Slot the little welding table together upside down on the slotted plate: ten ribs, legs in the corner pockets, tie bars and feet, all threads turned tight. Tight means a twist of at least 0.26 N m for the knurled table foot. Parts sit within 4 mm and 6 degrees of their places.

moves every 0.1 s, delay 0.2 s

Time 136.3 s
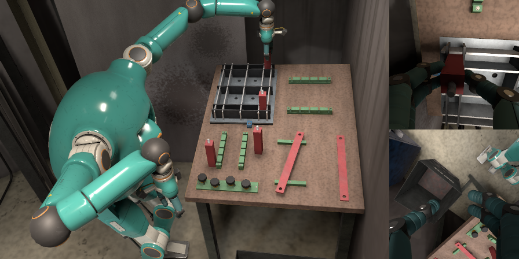C543 R446747439501600500449501586039t500471646i512527647m488527647e385696396 L543780653502600505480505402022t500519645i512480646m488480646e467712648

hold
L500500501
hold
hold
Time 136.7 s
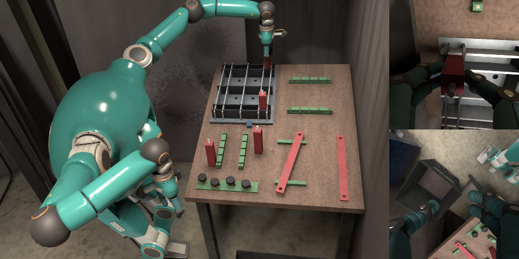C543 R446747439501600500449501586039t500471646i512527647m488527647e385696396 L542782653502600505480505402022t500519645i512480646m488480646e467713648

Lt500475489i500521492m500522491
L500501499t500490497i500508498m500509498
Lt500501500i500499500m500499500
L500501500t500502500i500498500m500498500
L500500500t500503500i500497500m500497500
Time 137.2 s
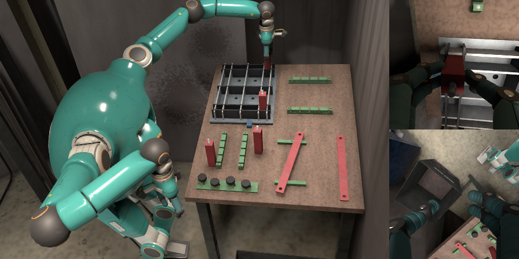C543 R446747439501600500449501586039t500471646i512527647m488527647e385696396 L542782653502600505480505402023t500519645i512479646m488479646e467713648

L500497500t500503500i500497500m500497500
L500488500t500506500i500495500m500495500
L500479500t500506500
L498471497i500498500
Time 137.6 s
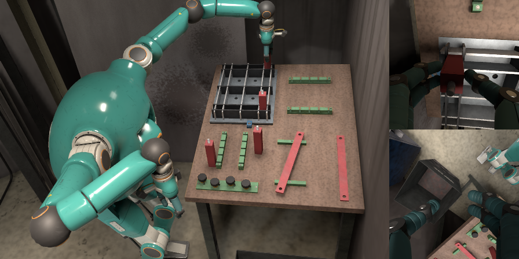C543 R446747439501600500449501586039t500471646i512527647m488527647e385696396 L542781653502600505480505402029t500523645i512476646m488476646e467713648

L495466491m500499500
L489468479e488483506
Re500500500 L482474467e484483507
L478480459
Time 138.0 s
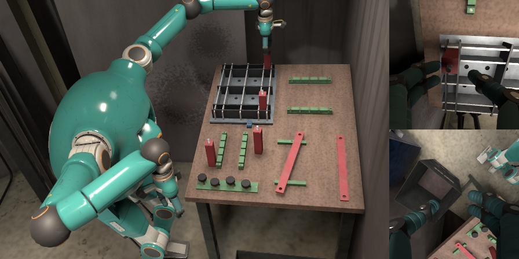C543 R446747439501600500449501586039t500471646i512527647m488527647e385696396 L541770651502600505479505402039t500528645i512472646m488472647e465709649

L476486455
L476488454
L475492453
L475494453
